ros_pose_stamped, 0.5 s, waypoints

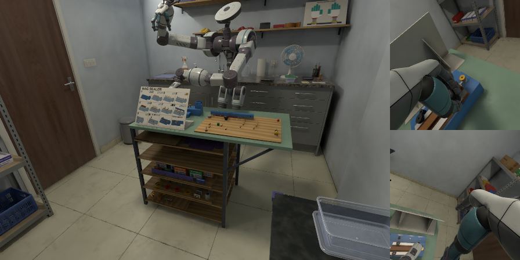R 650 -221 1494, 0 0 -100, 100 0 0, 119, tips 21 -14 152, 30 130 154, 6 130 155. L 645 -193 915, 0 1 -100, -100 5 1, 15, tips 22 -40 153, 34 -74 155, 9 -77 154. Base. Camera 1834 1043 1395, -70 -58 -41, -63 78 -4
right_pose: {position: {x: 0.6497, y: -0.2213, z: 1.4943}, orientation: {x: -0.707, y: -0.708, z: -0.001, w: 0.000}}
right_gripper: {position: 0.1190}
right_thumb: {thumb_x: 0.0213, thumb_y: -0.0136, thumb_z: 0.1519}
right_index: {index_x: 0.0300, index_y: 0.1296, index_z: 0.1536}
right_middle: {middle_x: 0.0057, middle_y: 0.1303, middle_z: 0.1545}
left_pose: {position: {x: 0.6446, y: -0.1935, z: 0.9149}, orientation: {x: -0.688, y: 0.726, z: 0.007, w: 0.003}}
left_gripper: {position: 0.0154}
left_thumb: {thumb_x: 0.0221, thumb_y: -0.0399, thumb_z: 0.1531}
left_index: {index_x: 0.0340, index_y: -0.0745, index_z: 0.1546}
left_middle: {middle_x: 0.0093, middle_y: -0.0770, middle_z: 0.1542}
base: {forward: 0.0000, left: 0.0000, turn_left: 0.000}

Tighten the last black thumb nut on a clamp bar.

right_pose: {position: {x: 0.6497, y: -0.2207, z: 1.4943}, orientation: {x: -0.707, y: -0.708, z: -0.001, w: 0.000}}
right_thumb: {thumb_x: 0.0212, thumb_y: -0.0135, thumb_z: 0.1519}
left_pose: {position: {x: 0.6458, y: -0.1927, z: 0.9149}, orientation: {x: -0.390, y: 0.921, z: 0.006, w: 0.004}}
left_gripper: {position: 0.0003}
left_thumb: {thumb_x: 0.0221, thumb_y: -0.0533, thumb_z: 0.1490}
left_index: {index_x: 0.0330, index_y: -0.0679, index_z: 0.1525}
left_middle: {middle_x: 0.0084, middle_y: -0.0715, middle_z: 0.1521}
